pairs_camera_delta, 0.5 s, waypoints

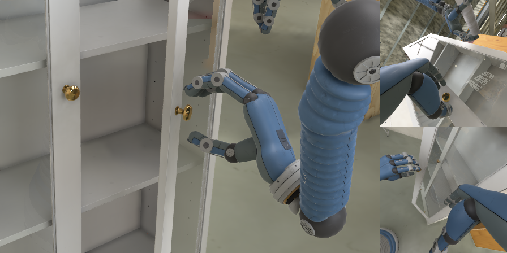R 265 -251 1469, 14 88 46, -99 12 7, 154, tips 26 -17 196, 37 167 198, 7 168 200, -22 168 194. L 24 -24 1270, -87 -14 47, -11 99 10, 68, tips 26 -27 198, 37 -121 199, 7 -122 200, -22 -123 194. Camera 1618, 7 -88 -46

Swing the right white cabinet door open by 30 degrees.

R: position x=+0 y=+0 z=-1 rotation rx=+0.2 ry=+0.0 rz=+0.1 thumb thumb_x=+0 thumb_y=+0 thumb_z=+0 | L: position x=+45 y=+9 z=-24 rotation rx=-5.4 ry=+4.4 rz=-8.4 grip=+1 thumb thumb_x=+0 thumb_y=+1 thumb_z=+0 index index_x=+0 index_y=+0 index_z=+1 middle middle_x=+0 middle_y=+0 middle_z=+0 ring ring_x=+0 ring_y=+0 ring_z=+0
